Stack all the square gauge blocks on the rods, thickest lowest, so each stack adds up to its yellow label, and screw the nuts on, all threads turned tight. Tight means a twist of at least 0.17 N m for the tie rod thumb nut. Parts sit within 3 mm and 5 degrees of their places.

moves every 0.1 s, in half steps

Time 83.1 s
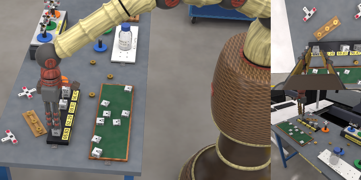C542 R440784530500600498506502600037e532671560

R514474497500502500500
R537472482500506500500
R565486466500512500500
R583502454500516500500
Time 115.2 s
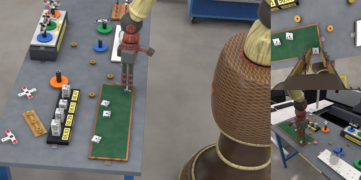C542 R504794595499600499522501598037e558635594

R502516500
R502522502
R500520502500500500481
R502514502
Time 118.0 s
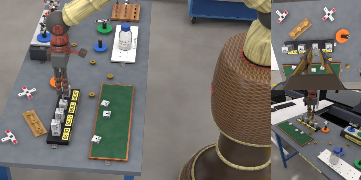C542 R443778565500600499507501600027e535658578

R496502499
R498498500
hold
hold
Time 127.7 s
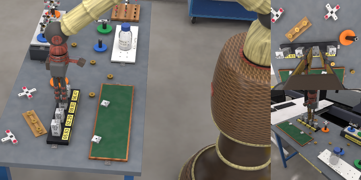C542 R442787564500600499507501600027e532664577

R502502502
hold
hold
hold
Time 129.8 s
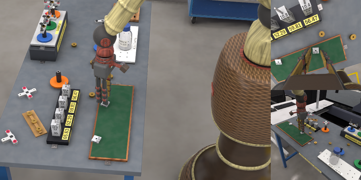C542 R482794572500600499539501592037e548643581

R502500502
hold
hold
R502496502
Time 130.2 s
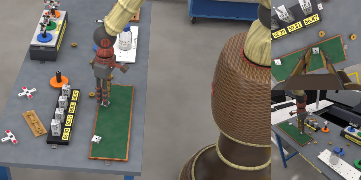C542 R482794572500600499538501592037e548644581

R502502502
R502510502
R502518502
R502520502500498502500
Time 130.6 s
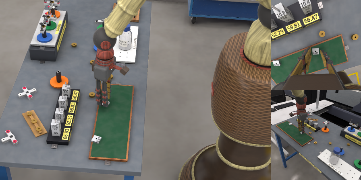C542 R482797572500600499538500592037e547645581

R502518502500498502481
R502510502
R500502502
R502498502
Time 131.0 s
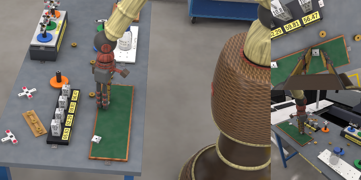C542 R482799572499600500538500593035e545647581

hold
hold
hold
hold
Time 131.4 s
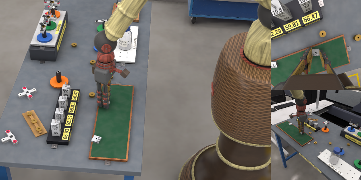C542 R482799572499600500538500593027e545647581

hold
R500482502
R496466501
R474446495498498500500
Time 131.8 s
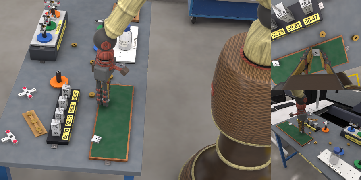C542 R481796572499600500537501593027e547645581

R451438492500492500500
R426436487500484500500
R413444483500478500500
R407450482500476500500
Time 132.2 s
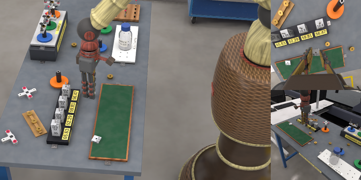C542 R466784569500600499526501597027e545645580

R407454482500476500500
R413458485498478500500
R424466487498480502500
R437480491498484502500
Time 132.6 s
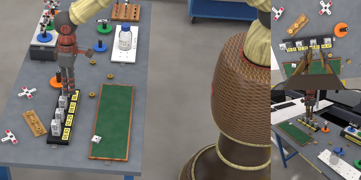C542 R449777566500600499511501599027e538652579

R449492490500486502500
R468504494
R485508497
R498506502
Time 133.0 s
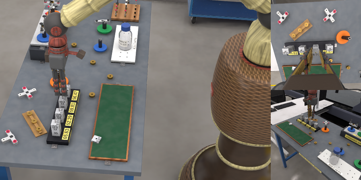C542 R442778564500600499507501600027e534659578

hold
R503496504
hold
hold
R502498500
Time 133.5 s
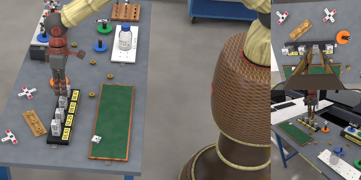C542 R442778565500600499507501600027e534659578

R502498500
R502502502
R502504502
R502506502
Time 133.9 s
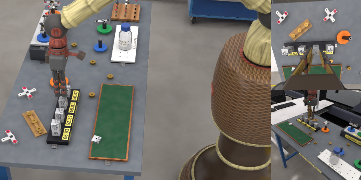C542 R442780564500600499507501600027e534660578

R502506502
R502506502
R502508502
R502506502
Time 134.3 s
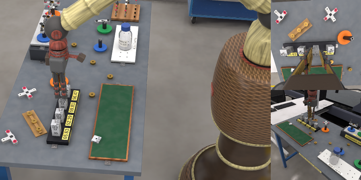C542 R442782564500600499507501600027e533661578

R502508502
R502506502
R502508502
R502508502500500500510
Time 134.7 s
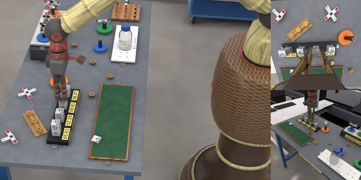C542 R442784564500600499507501600027e533662578

R502508502
R502510502
hold
hold
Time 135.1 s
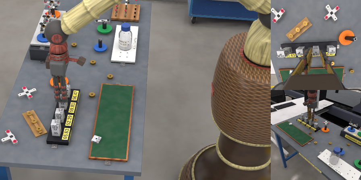C542 R442786564500600499507501600033e532664577

hold
hold
hold
hold
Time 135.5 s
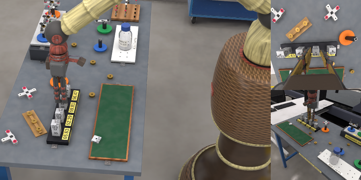C542 R442786564500600499507501600037e532663577

hold
R502482502
R506466499
R520452480498502502500
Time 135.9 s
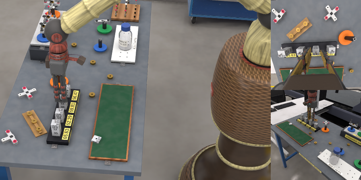C542 R442783564500600499507501600037e533661578

R541456459500504500500
R559476437500510500500
R567500427500516500500
R570518424500518498500
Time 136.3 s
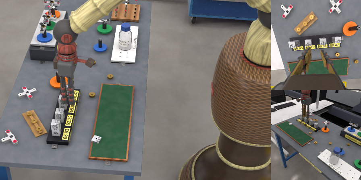C542 R452779553499600499513501599037e540653572

R568522425500518498500
R568526425500518500500
R569528427498518500500
R564528432498518500500
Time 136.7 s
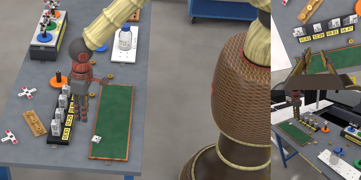C542 R466785537499600500526501597037e545650563

R557528439498516498500
R545528452500512498500
R534526465500510500500
R522522479
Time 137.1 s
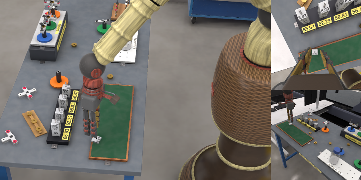C542 R475791526499600500535500594037e547651556

R514516491498502500500
hold
hold
hold
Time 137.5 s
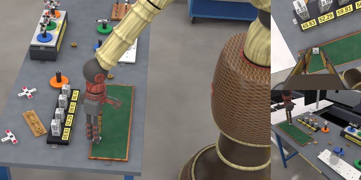C542 R476794525499600499536501593037e547652555

hold
R502506500
R502516502
R502522502
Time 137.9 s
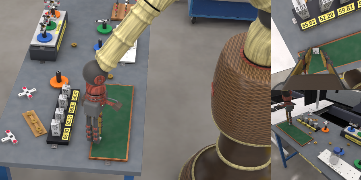C542 R476796525500600499536501593037e547654555

R500520502500500500481
R502512502
R502506502
hold
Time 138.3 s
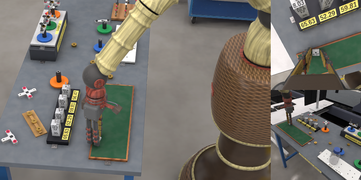C542 R476799525500600499536501593032e545656554

hold
hold
hold
hold
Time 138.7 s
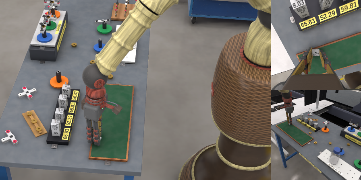C542 R476799525500600499536501593027e545656554

R501482504
R498466509
R484450530500498500500
R472444555500494500500
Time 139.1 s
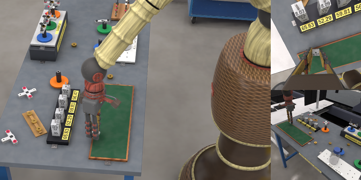C542 R474793528499600499535501594027e546653556

R459446578500490500500
R452452585500488500500
R449458590500486500500
R449462590500484500500
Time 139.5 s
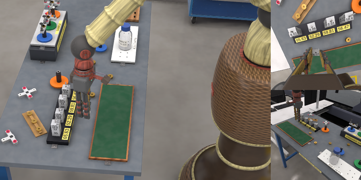C542 R464784545500600498526502596027e544649566

R449464592500484500500
R450466594502486500500
R448470594502486502500
R448474592502486502500
